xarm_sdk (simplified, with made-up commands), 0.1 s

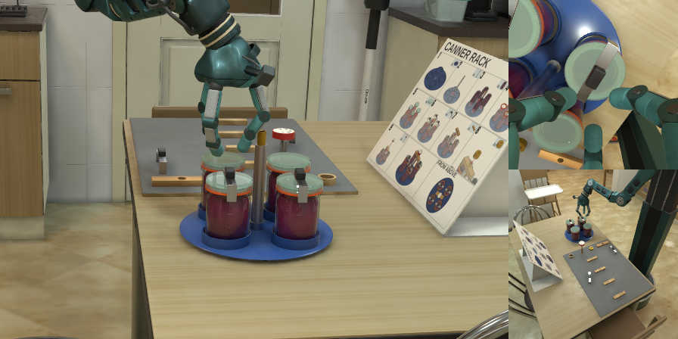R 248 -432 161, 0 0 -100, -97 25 0, 35, tips 0 -27 153, 22 13 153, -22 13 153. Base. Camera -175 -1592 509, 36 88 -30, 93 -36 5
arm.set_servo_cartesian([248.5, -431.8, 160.6, 180.0, 0.0, -104.3])
arm.set_gripper_position(204)
arm.move_thumb(0.0, -26.5, 152.9)
arm.move_index(22.4, 12.9, 152.5)
arm.move_middle(-22.2, 12.8, 152.5)
base.move(0.0, 0.0, 0.0)

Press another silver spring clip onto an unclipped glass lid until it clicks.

arm.set_servo_cartesian([260.9, -389.0, 174.5, 180.0, 0.0, -101.3])
arm.set_gripper_position(201)
arm.move_thumb(0.0, -25.5, 152.8)
arm.move_index(22.8, 13.0, 153.0)
arm.move_middle(-22.5, 12.9, 152.5)
